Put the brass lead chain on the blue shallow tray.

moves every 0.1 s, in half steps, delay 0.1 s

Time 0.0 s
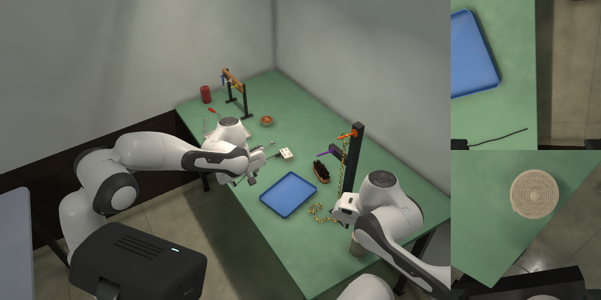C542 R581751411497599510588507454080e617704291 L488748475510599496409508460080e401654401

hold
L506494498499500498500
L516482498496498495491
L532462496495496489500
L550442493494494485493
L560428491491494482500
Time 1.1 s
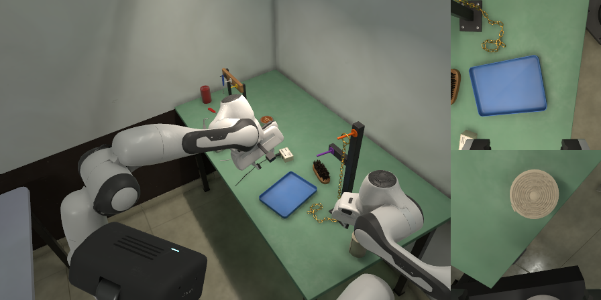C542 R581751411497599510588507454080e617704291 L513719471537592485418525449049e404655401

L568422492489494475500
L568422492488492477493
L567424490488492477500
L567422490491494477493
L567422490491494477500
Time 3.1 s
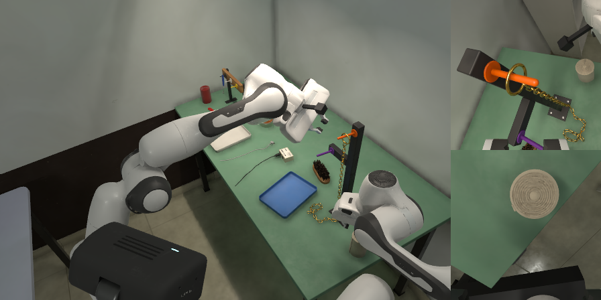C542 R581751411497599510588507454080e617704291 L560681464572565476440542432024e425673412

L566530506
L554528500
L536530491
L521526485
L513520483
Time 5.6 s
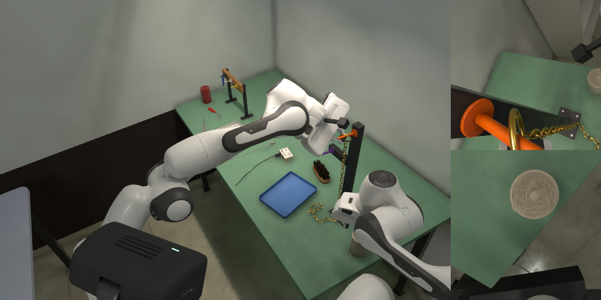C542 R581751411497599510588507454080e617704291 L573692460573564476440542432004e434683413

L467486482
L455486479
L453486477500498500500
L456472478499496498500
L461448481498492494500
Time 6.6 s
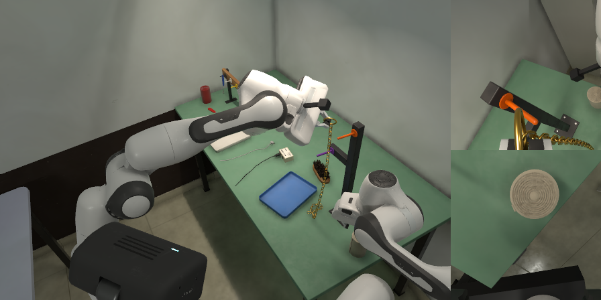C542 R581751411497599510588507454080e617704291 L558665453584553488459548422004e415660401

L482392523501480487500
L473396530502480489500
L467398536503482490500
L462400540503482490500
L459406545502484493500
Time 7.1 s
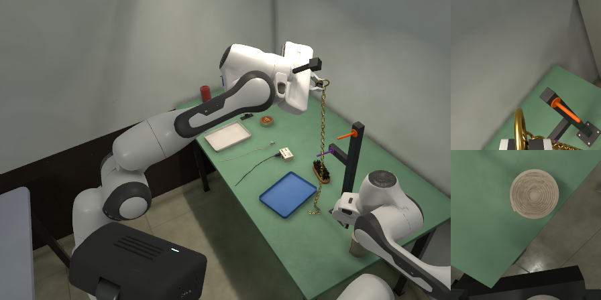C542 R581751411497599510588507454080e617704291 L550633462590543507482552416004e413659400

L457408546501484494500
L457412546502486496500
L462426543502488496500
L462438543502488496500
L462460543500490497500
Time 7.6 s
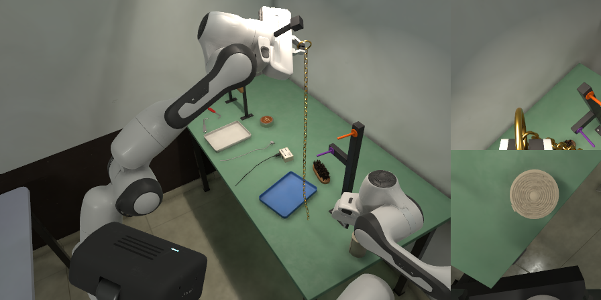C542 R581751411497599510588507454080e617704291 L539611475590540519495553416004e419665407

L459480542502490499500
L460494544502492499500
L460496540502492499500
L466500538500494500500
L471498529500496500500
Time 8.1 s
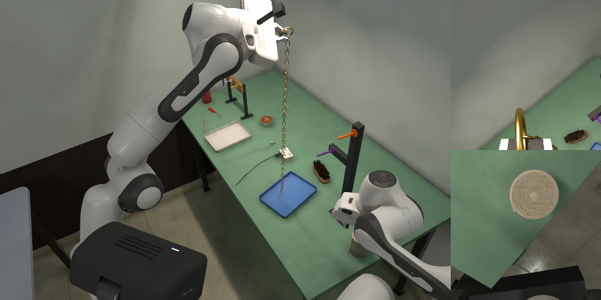C542 R581751411497599510588507454080e617704291 L528609486588539526501554416004e414663409

L481500521
L487500512500498500500
L492498506
hold
hold
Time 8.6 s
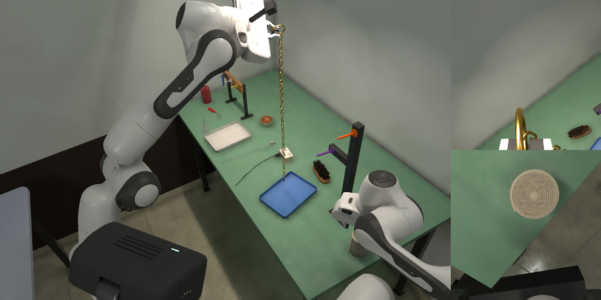C542 R581751411497599510588507454080e617704291 L525609489588539528502554416004e413663410

hold
hold
L500500500
hold
hold
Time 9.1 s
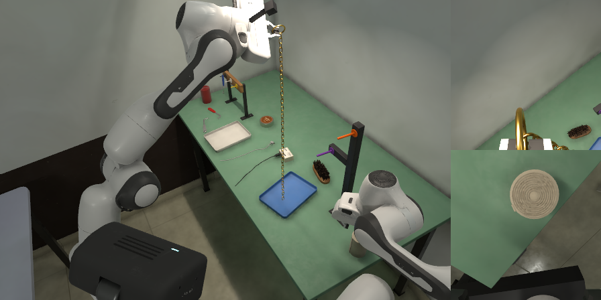C542 R581751411497599510588507454080e617704291 L525609489588539527502554416004e413663410

hold
hold
hold
hold
hold
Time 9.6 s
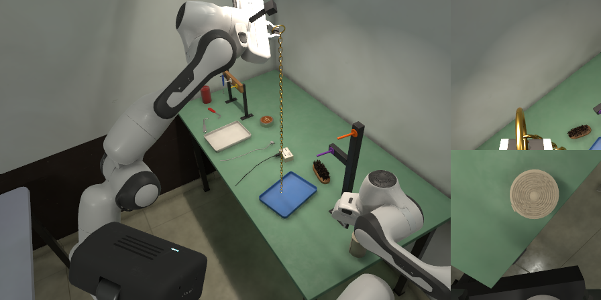C542 R581751411497599510588507454080e617704291 L525609489588539527502554416004e413663410

hold
hold
hold
hold
hold
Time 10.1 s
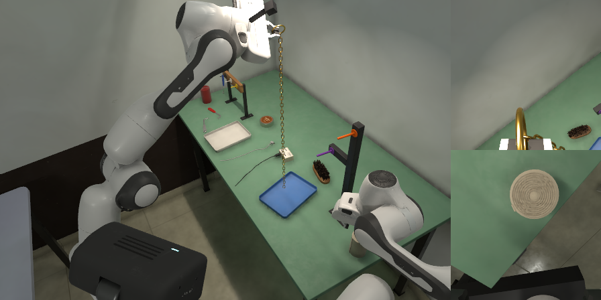C542 R581751411497599510588507454080e617704291 L525609489588539527502554416004e413663410

hold
hold
L501510502
L504526502498500501500
L506546505494500502500
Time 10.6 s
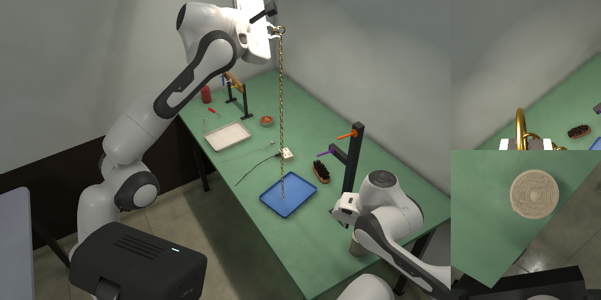C542 R581751411497599510588507454080e617704291 L525611490588539527502553416004e411661408

L509562506492498503500e485480473
L510572507492498503500
L512572506492498503500
L509574508492498503500
L510576507492498503500
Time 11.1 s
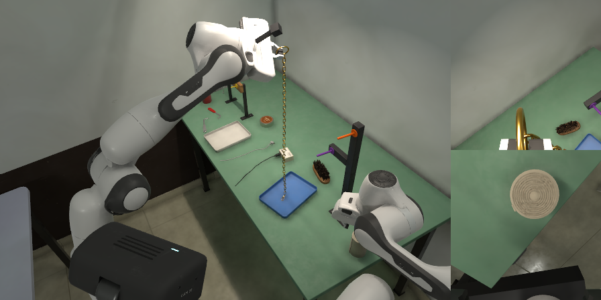C542 R581751411497599510588507454080e617704291 L528630492587543525502547412004e408657403

L512574506491498504500
L512574506491498504500
L513578508491500504500
L510578507492500503500
L509578506491498502500
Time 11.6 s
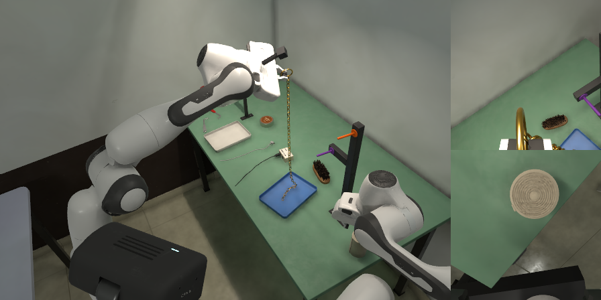C542 R581751411497599510588507454080e617704291 L531651494585548523502540408004e407657403

L508580504490498503500
L508582504491498504500
L506586505491498504500
L507586502491498504500
L504586502491498504500
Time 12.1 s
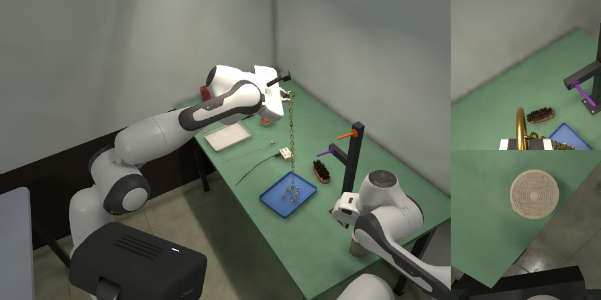C542 R581751411497599510588507454080e617704291 L533674495583552520503532405004e409658404

L502590503491496504500
L500592503491496504500
L500592500489498505500
L500594500489498505500
L501598502489496505500
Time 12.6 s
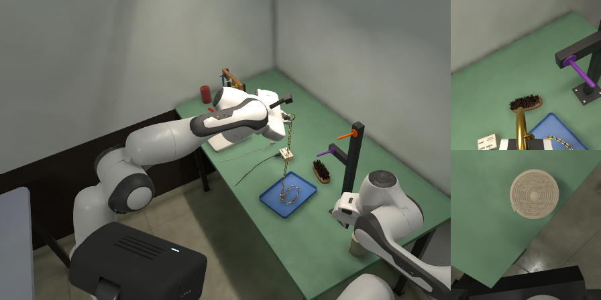C542 R581751411497599510588507454080e617704291 L534700495580558517504523403004e411660406

L502598499491496504500
L502600499491498504500
L500602500491496504500
L500606503489496505500
L500606500489496505500
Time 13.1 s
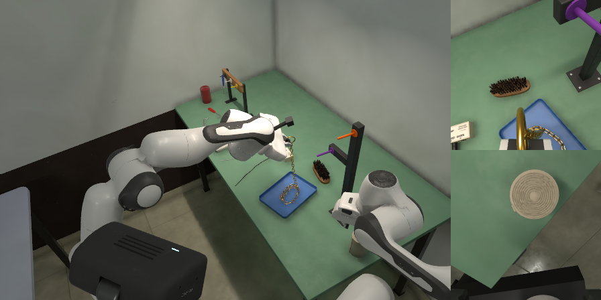C542 R581751411497599510588507454080e617704291 L534728495577562514507514401004e416666412

L500608500490496507500
L500610500490496507500
L501610502489494505500
L500612500491494504500
L498610497491496504500
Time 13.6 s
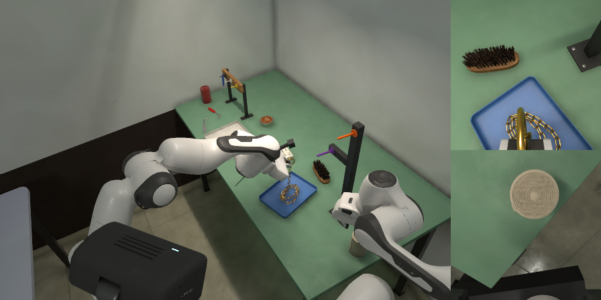C542 R581751411497599510588507454080e617704291 L534755495573568511510506401004e422674418

L494606495491496504500
L483596487494498505500
L475584476497498502500
L469572471
L467566469e493512518
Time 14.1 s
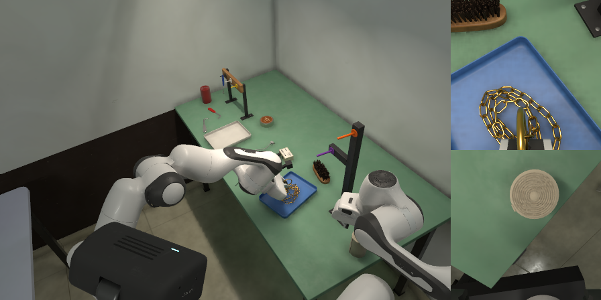C542 R581751411497599510588507454080e617704291 L529783491570570510513501401004e425686427

L476556478
L486548488
L494540495
L497526500
L500512500
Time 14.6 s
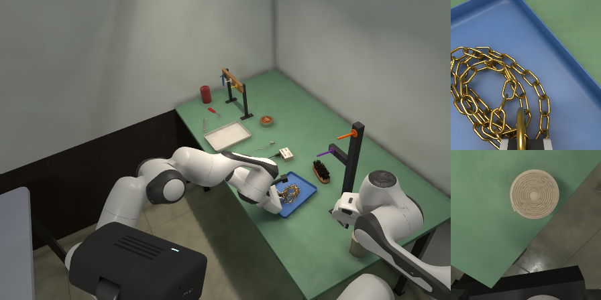C542 R581751411497599510588507454080e617704291 L525794488571570510513500401004e424691430

hold
hold
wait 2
L502502499500500500526
hold
hold
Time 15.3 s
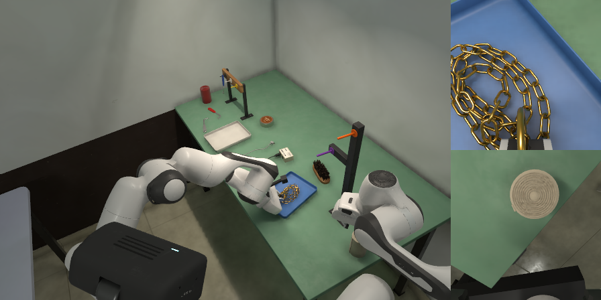C542 R581751411497599510588507454080e617704291 L525795488570570510513500401004e425691431

hold
hold
hold
L500496500500500500506
L492488499
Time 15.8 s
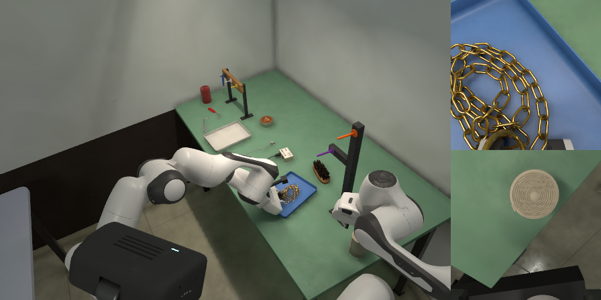C542 R581751411497599510588507454080e617704291 L525796487570571509513500401036e425691431

L483476497500500500515
L468456496
L459436495499500498513
L455420496499500496500
L456414495500502493512
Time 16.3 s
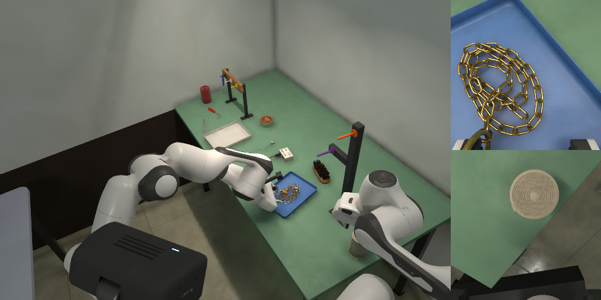C542 R581751411497599510588507454080e617704291 L518784487571570510513500401064e416678427

L460414492501502492500
L462420496501500492504
L474440495
L483460497500502497500
L492482499499502498500
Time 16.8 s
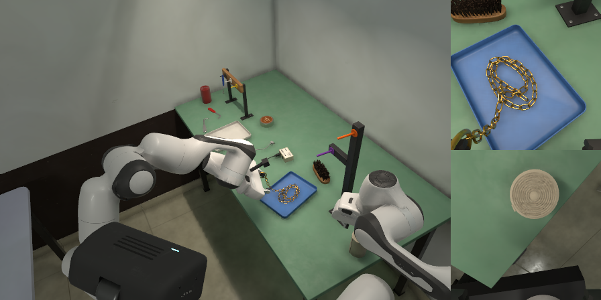C542 R581751411497599510588507454080e617704291 L509764485576565510513501401080e407665419

R500500500
hold
hold
hold
hold
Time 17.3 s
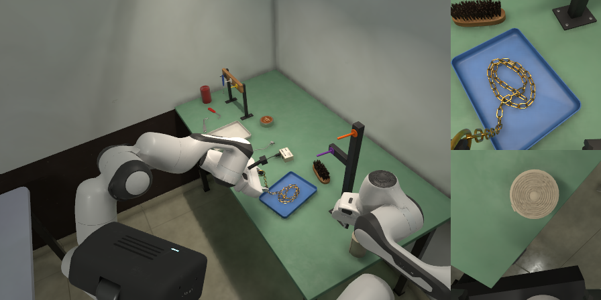C542 R581751411497599510588507454080e617704291 L508763485576564510513500401080e406664418

hold
hold
hold
hold
hold
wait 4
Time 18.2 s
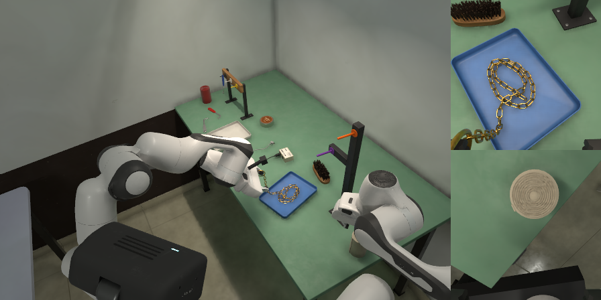C542 R581751411497599510588507454080e617704291 L508763485576564510513500401080e406664418

L502508499500498500500
L505516496
L511530492500496503500
L516540491499494506500
L519546486499494506500
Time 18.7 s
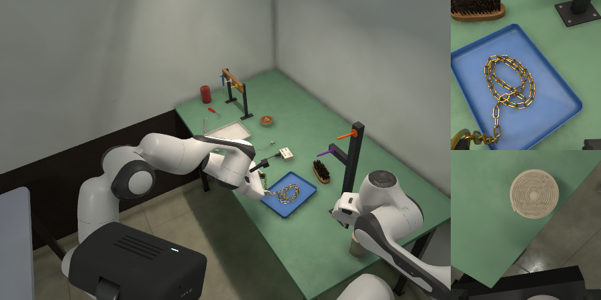C542 R581751411497599510588507454080e617704291 L510769484574566512515500401080e409668421

L521546485500494503500
L523544481500494503500
L523544478499492506500
L525540477499494506500
L526538478500494503500
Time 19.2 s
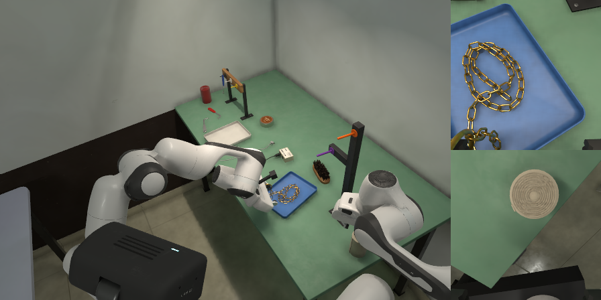C542 R581751411497599510588507454080e617704291 L516781478571569516521500402080e417676424

L526538478500496503500
L529534479500498503500
L529532479500498503500
L527532480
L528528477500498500500
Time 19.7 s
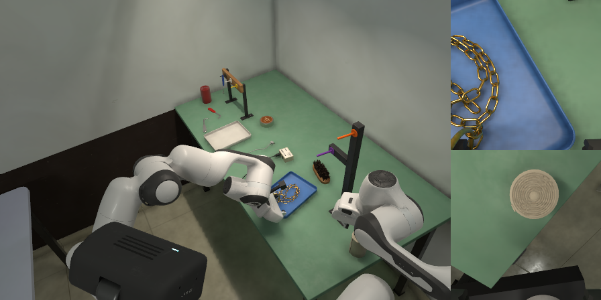C542 R581751411497599510588507454080e617704291 L524790472569571517524500403080e426683423

L523524478500498500500
L521520477
L517518480
L516512481
L510508483
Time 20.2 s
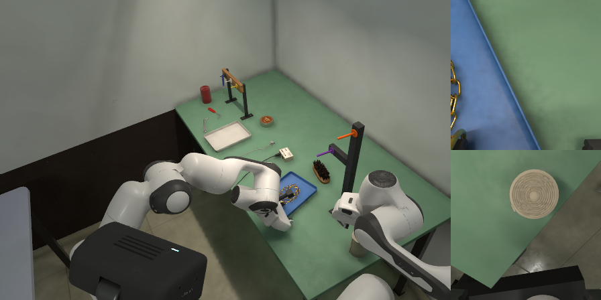C542 R581751411497599510588507454080e617704291 L529796466569571518525500403080e432687419

hold
L502500499
hold
hold
hold
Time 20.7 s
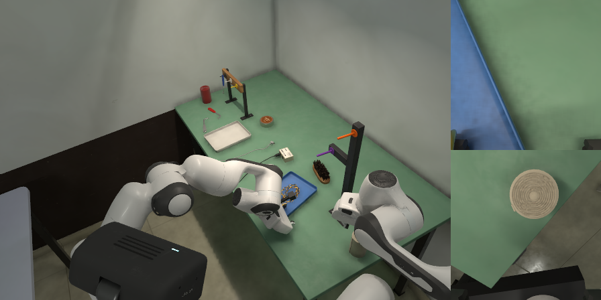C542 R581751411497599510588507454080e617704291 L530796465569571518525500403080e433687418

hold
L498502501
L495506504
L495506506
L494502509
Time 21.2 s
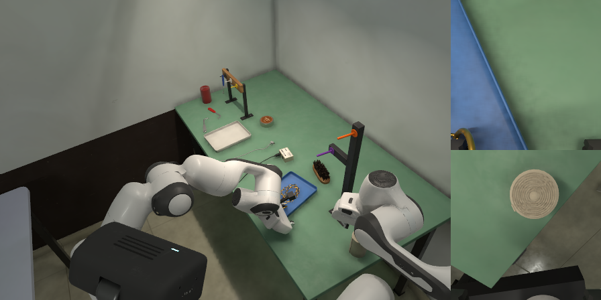C542 R581751411497599510588507454080e617704291 L529797466569571518525500403080e433687419

L495498511
L497500510
hold
hold
hold
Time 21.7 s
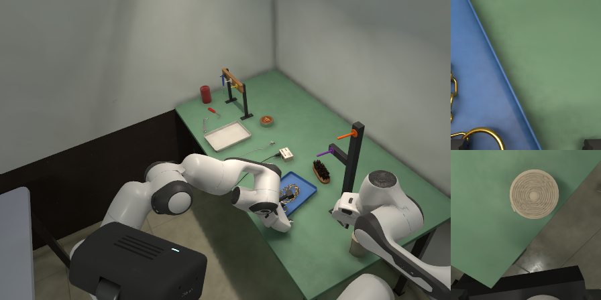C542 R581751411497599510588507454080e617704291 L528797468569571518525500403080e432688420

hold
hold
hold
hold
L500484500
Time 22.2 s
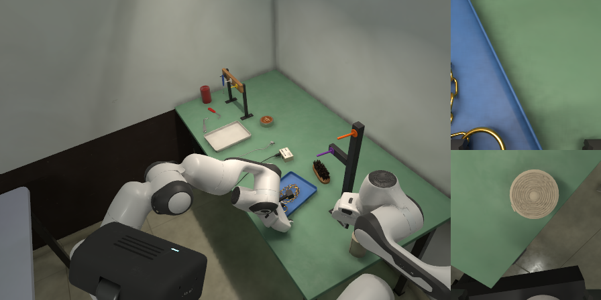C542 R581751411497599510588507454080e617704291 L528797468569571518525500403080e432688420

L500466500
L494442499
L486428495499500498500
L470414493501502494500
L452412486502504493500
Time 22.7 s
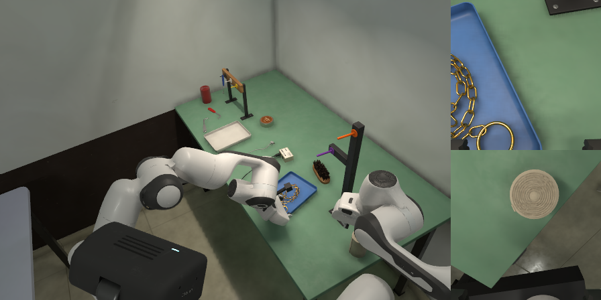C542 R581751411497599510588507454080e617704291 L525780467570569518525500403080e424677419

L445414483502504493500
L449422485501504492500
L462444488
L477466492500502497500
L491486494
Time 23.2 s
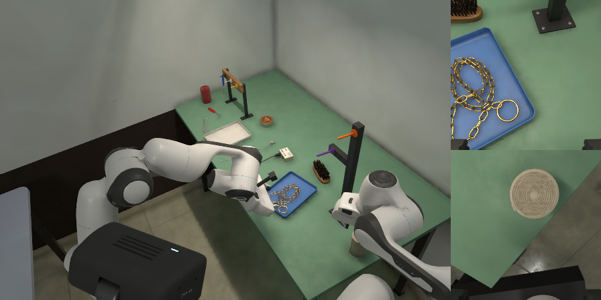C542 R581751411497599510588507454080e617704291 L514763464574564517522500403080e410662411

R500500500
hold
L500500500
hold
hold
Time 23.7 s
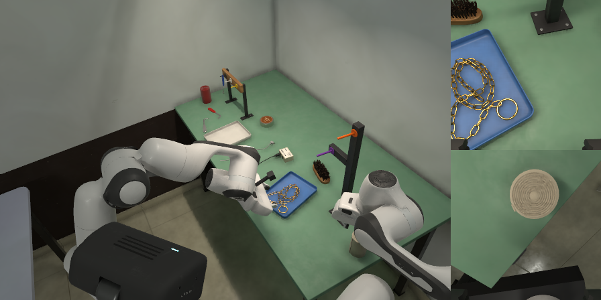C542 R581751411497599510588507454080e617704291 L513762464575564517522501402080e410661410

hold
hold
hold
hold
hold
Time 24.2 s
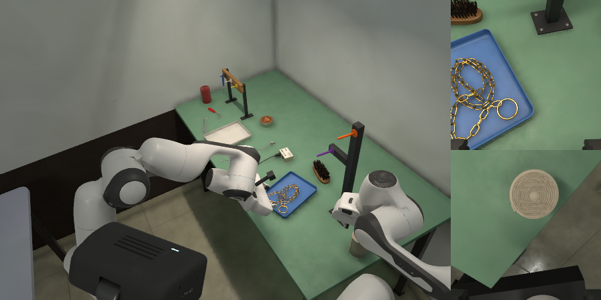C542 R581751411497599510588507454080e617704291 L513762464575564517522500402080e410661410

hold
